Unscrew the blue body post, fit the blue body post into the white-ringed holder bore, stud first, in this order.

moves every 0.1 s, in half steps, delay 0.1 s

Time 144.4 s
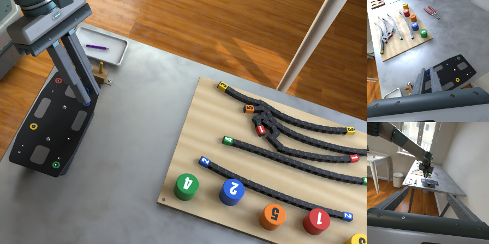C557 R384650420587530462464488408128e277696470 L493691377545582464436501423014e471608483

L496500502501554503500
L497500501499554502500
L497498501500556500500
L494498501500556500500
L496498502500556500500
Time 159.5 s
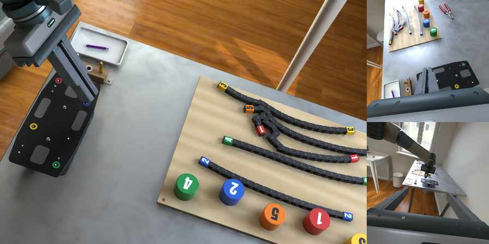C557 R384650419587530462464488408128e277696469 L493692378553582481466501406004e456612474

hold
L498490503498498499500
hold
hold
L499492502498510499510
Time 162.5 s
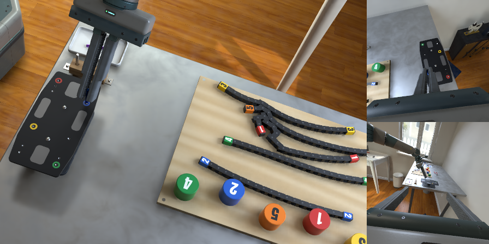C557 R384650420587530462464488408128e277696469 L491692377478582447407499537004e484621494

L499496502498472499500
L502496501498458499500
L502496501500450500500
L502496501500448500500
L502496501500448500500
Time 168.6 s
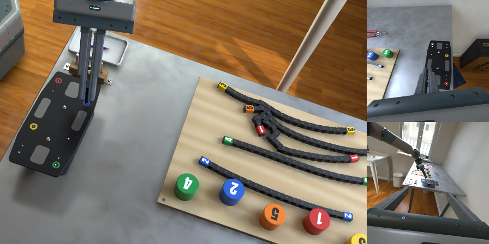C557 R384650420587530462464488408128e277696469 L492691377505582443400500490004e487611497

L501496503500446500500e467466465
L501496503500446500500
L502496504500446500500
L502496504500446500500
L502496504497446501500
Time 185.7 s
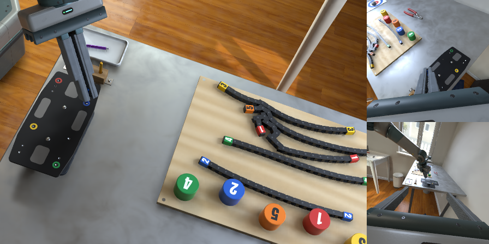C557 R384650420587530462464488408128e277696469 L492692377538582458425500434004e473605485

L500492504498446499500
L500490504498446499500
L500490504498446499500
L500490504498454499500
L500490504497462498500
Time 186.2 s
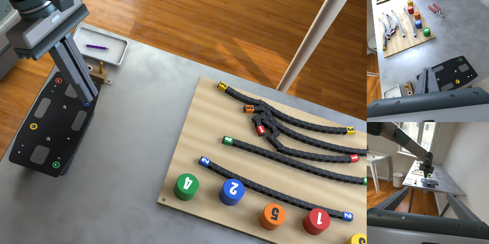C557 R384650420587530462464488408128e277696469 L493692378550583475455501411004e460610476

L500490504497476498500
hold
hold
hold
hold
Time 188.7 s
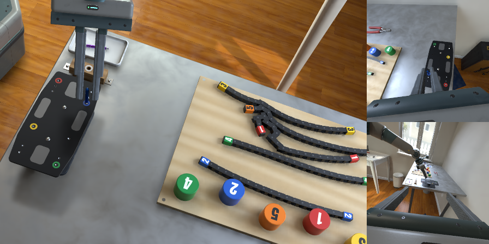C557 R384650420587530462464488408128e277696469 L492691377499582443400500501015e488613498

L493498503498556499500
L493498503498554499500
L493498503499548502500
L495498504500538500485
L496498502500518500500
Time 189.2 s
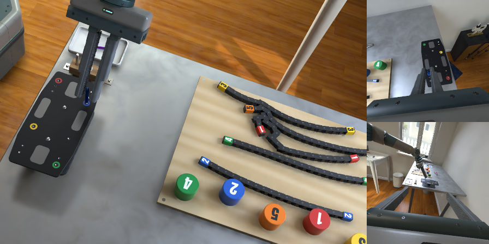C557 R384650420587530462464488408128e277696469 L491691377479582447407499536005e485621495

L496498502498496499500
L501498503498474499500
L502498501498458499500
L502498501500450500500
L503498502500446500500e507450504
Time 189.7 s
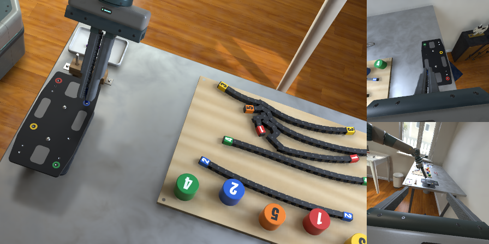C557 R384650420587530462464488408128e277696469 L491691377489582444402500520004e487618498

L503498502500446500500
L502498501500446500500
L502496501500446500500
L503496502500446500500
L503496502499446502500
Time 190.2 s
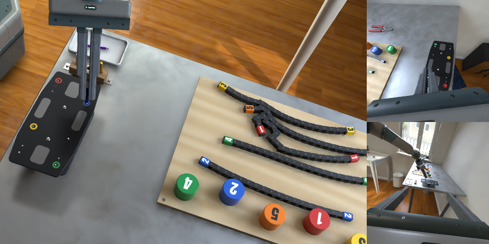C557 R384650420587530462464488408128e277695470 L492691377510582444401500483004e486608496

L502496504497446501500
L502496504498444499500
L502496504498444499500
L502496504500444500500
L502494504499446502500
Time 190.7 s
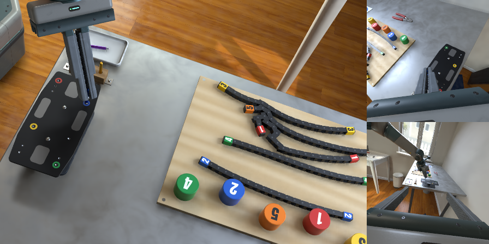C557 R384650420587530462464488408128e277695470 L492691377530582451414500448004e479604489

L502494504500446500500
L502494504498446499500
L502494504498446499500
L501492503498446499500
L501492503498446499500
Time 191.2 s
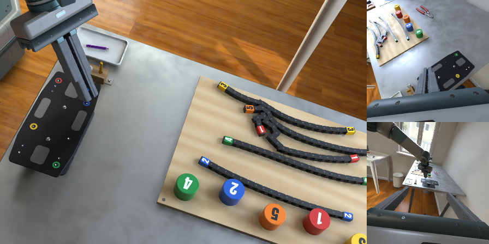C557 R384650420587530462464488408128e277695470 L492691378545582466439500421004e468605481

L501492503498446499500
L500490504497452498500
L500490504497462498500
L500490504497476498500
hold
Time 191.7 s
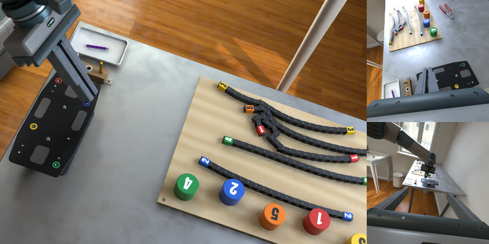C557 R384650419587530462464488408128e277695470 L493692378553582481466501406004e455611474

hold
hold
hold
L499490502498510499511
L500490500498520499500
L500492500498534499500
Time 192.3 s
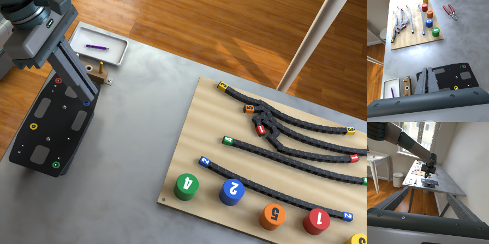C557 R384650420587530462464488408128e277695470 L493691378554582480466500406015e457610474

L498502503500544500500
L496504502502550501500
L496502502502554501500
L494500501500554500500e557480540
L496500502500556500500
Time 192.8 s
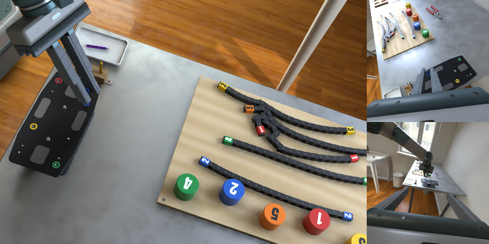C557 R384650420587530462464488408128e277695470 L493691377544582464436501423015e470605482

L496498502499554502500
L497498501499554502500
L497498501499554502500
L497498501500556500500
L496498502500556500500
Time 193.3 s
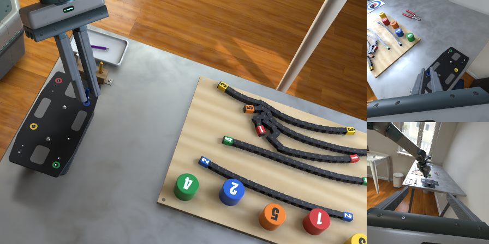C557 R384650420587530462464488408128e277696469 L492691377530582451415500448015e480603490

L494498501500556500500
L496500502500554500500
L496498502499554502500
L496498502499554502500
L496498502499554502500
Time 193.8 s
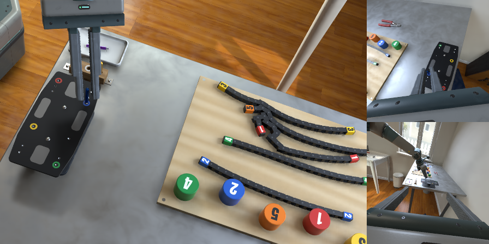C557 R384650420587530462464488408128e277696469 L492691377510582444402500483015e487609497

L494496501500556500500
L496498502500556500500
L496498502498556499500
L495498504498554499500
L493498503498548499500
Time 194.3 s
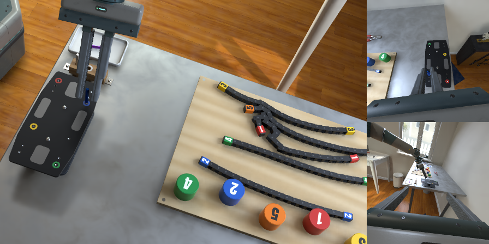C557 R384650420587530462464488408128e277696469 L491691377489582444402500519015e487618497

L495498504500538500485
L495498504500518500500
L496498502500494500500
L502496501498472499500
L502496501498458499500
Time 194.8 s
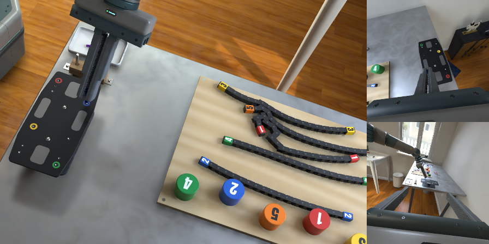C557 R384650420587530462464488408128e277696469 L491691377480582447406499535004e485620496

L502496501498450499500
L502496501500448500500
L502496501499446502500
L502496501499446502500
L502496501498446499500e479452477
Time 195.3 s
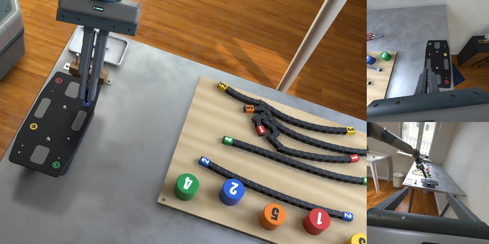C557 R384650420587530462464488408128e277696469 L491691377501582443400500498004e488612498

L503496502498446499500
L503496502500446500500
L503496502499446502500
L503496502499446502500
L502494504498446499500
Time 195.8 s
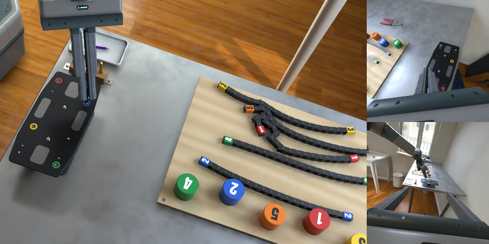C557 R384650420587530462464488408128e277696469 L492691377520582447406500465004e482604492

L502494504498444499500e458508462
L502494504498444499500
L502494504498444499500
L502494504498446499500
L502492504498446499500
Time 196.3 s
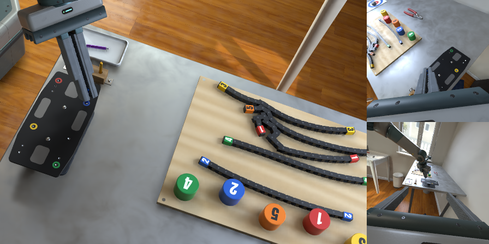C557 R384650420587530462464488408128e277696469 L492691377538582458425500433004e474605485

L502492504498446499500
L502492504498446499500
L502490504498446499500
L501490503498452499500
L501490503498462499500
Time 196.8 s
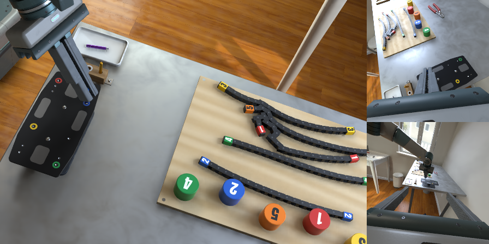C557 R384650420587530462464488408128e277696469 L493692378550583475454501411004e460610476

L501490503497476498500
hold
hold
L501490503
hold
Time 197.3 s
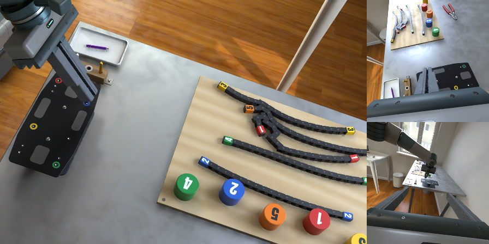C557 R384650420587530462464488408128e277696469 L493692378553583482467500406004e455612473

hold
L499490502499510497511
L500490500498520499500
L499494502500534500500
L499500502500544500500
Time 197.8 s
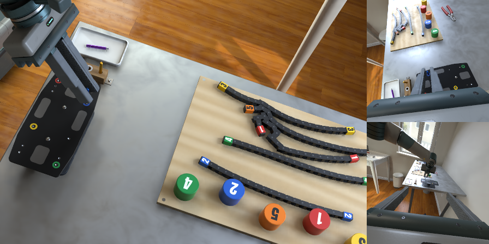C557 R383650420587530462464488408128e277696469 L493690378553582477460500408015e459610475

L499502502500550500500
L496500502500554500500
L496500502500554500500
L494500501499556502500
L494500501501554503500e551496539
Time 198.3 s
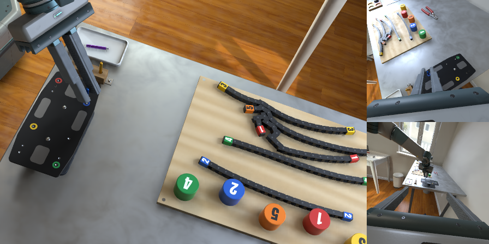C557 R384650420587530462464488408128e277696469 L493691377543582462433501425015e473605484

L497498501501554503500
L497496501500554500500
L496498502500556500500
L496498502500556500500
L496498502499556502500
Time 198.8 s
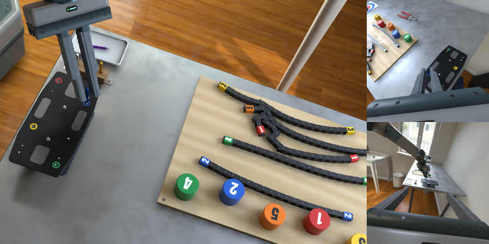C557 R384650420587530462464488408128e277696470 L492691377526582449411501455015e482605492

L494498501499554502500
L496498502499554502500
L496498502500554500500
L497498501498556499500
L496498502498556499500
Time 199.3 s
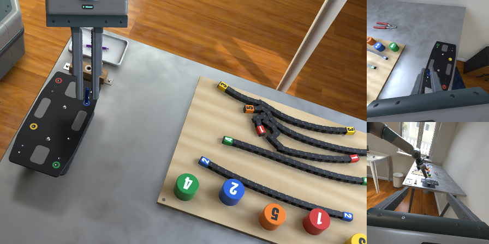C557 R384650420587530462464488408128e277695470 L492691377506582444401500490015e488611497

L496498502497556501500
L494498501499556502500
L493498503500554500500
L493498503500548500500
L495498504498538499485
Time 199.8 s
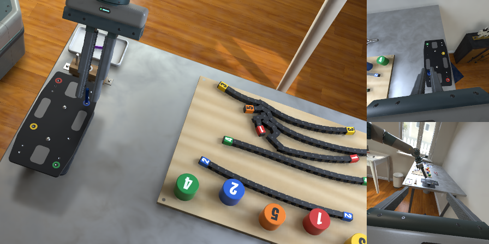C557 R384650420587530462464488408128e277695470 L491691377484582445404499527015e486620496

L496498502498516499500
L498498503498494499500
L501498503498472499500
L502498501500458500500
L503498502500450500500
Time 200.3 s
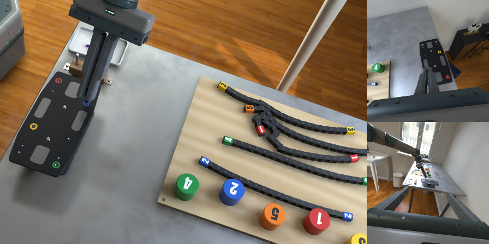C557 R384650420587530462464488408128e277695470 L491691377484582445404500527004e487620497

L503498502500446500500
L503498502500446500500
L503498502500446500500e489452484
L502498504500446500500
L502496504500446500500
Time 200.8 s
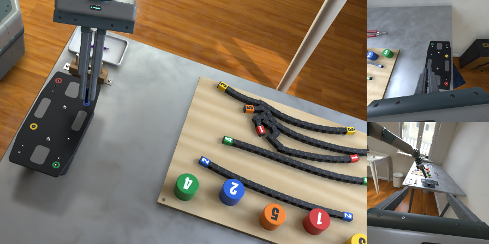C557 R384650420587530462464488408128e277696469 L491691377503582443400500494004e487610497

L502496504500446500500
L502496504500446500500
L502496504500446500500
L502496504500446500500
L502496504500444500500
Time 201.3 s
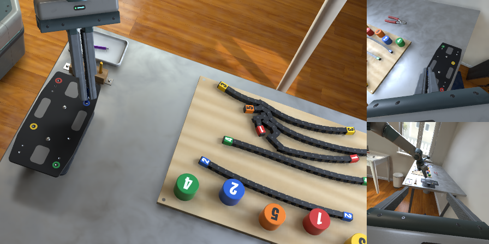C557 R384650420587530462464488408128e277696469 L492691377524582448409500459004e481604491

L502496504500444500500
L502494504498446499500
L502494504498446499500
L502494504498446499500
L501492506498446499500
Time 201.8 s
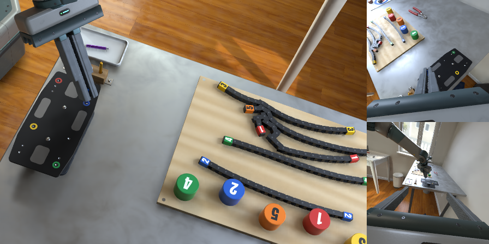C557 R384650420587530462464488408128e277696469 L492691377541582461430501428004e471605483

L501492506498446499500
L500492504498446499500
L500490504498454499500
L500490504497462498500
L500490504497476498500
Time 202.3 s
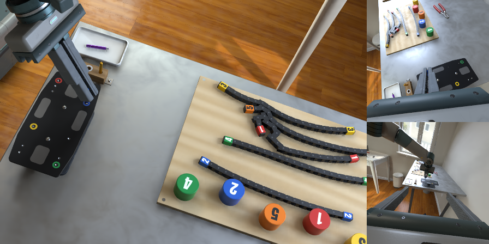C557 R384650419587530462464488408128e277696469 L493691378552583478460501408004e457610475

hold
hold
hold
hold
L499490502499510497511
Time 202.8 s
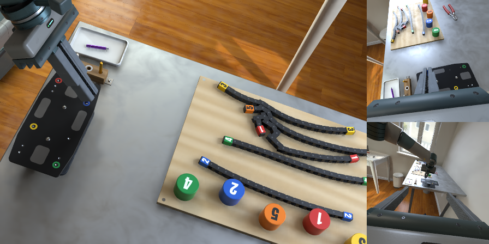C557 R384650420587530462464488408128e277696469 L493691378554582482467500405004e455612473

L499490502498520499500
L496498502500534500500
Re501498498 L498504503500544500500e556474531
L497504501502550501500
L497500501500554500500
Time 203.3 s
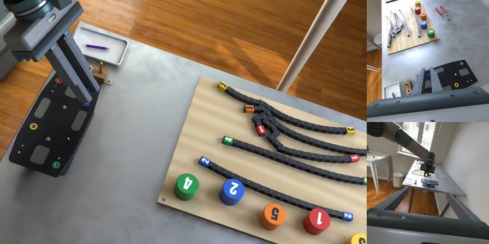C557 R384650420587530462464488408128e277696469 L493690377550582470448500414015e464606478

L496500502501554503500
L496498502499554502500
L496498502499554502500
L496500502500556500500
L496500502500556500500
